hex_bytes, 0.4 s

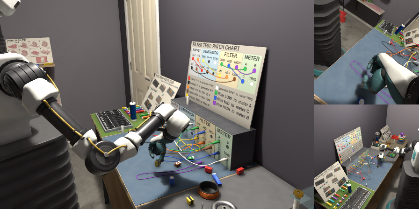R -27 547 883, -15 97 -17, -52 7 85, 10, tips 17 29 106, 17 65 108, 6 43 74, -10 40 66, -21 39 60. Base. Camera 637, -1 32 95, 100 3 0

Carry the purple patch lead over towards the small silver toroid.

73C88E9916AD87EA39E4A800800800800800800800800800800800800800800800800800800
